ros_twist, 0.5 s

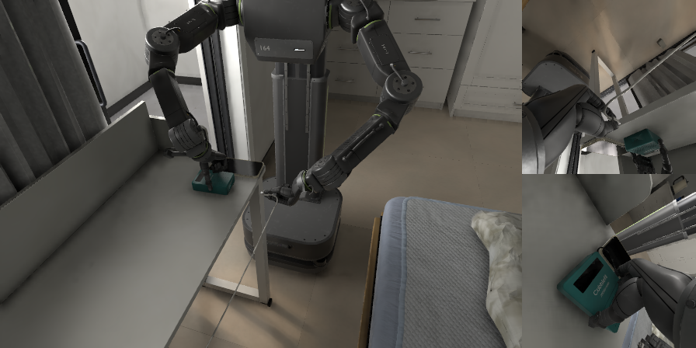R 503 -105 772, 17 24 -95, -98 -3 -19, 48, tips 13 -1 105, 13 81 105, 5 37 55, -8 33 49, -17 32 45. L 511 63 764, 3 -100 -8, 20 -7 98, 0, tips 12 -32 104, 14 -45 106, 5 -37 54, -8 -33 49, -18 -31 46. Camera 1217 327 1414, -74 -29 -61, -33 94 -6

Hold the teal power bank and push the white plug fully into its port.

right_twist: {linear: {x: -0.004, y: 0.113, z: -0.001}, angular: {x: 0.09, y: 0.01, z: -0.09}}
right_gripper: {position: 0.033}
right_thumb: {thumb_x: 0.000, thumb_y: 0.000, thumb_z: 0.000}
right_index: {index_x: 0.000, index_y: 0.000, index_z: 0.000}
right_middle: {middle_x: 0.000, middle_y: 0.000, middle_z: 0.000}
right_ring: {ring_x: 0.000, ring_y: 0.000, ring_z: 0.000}
right_little: {little_x: 0.000, little_y: 0.000, little_z: 0.000}
left_twist: {linear: {x: 0.000, y: 0.001, z: 0.000}, angular: {x: 0.00, y: 0.00, z: 0.00}}
left_gripper: {position: 0.000}
left_thumb: {thumb_x: 0.000, thumb_y: 0.000, thumb_z: 0.000}
left_index: {index_x: 0.000, index_y: 0.000, index_z: 0.000}
left_middle: {middle_x: 0.000, middle_y: 0.000, middle_z: 0.000}
left_ring: {ring_x: 0.000, ring_y: 0.000, ring_z: 0.000}
left_little: {little_x: 0.000, little_y: 0.000, little_z: 0.000}
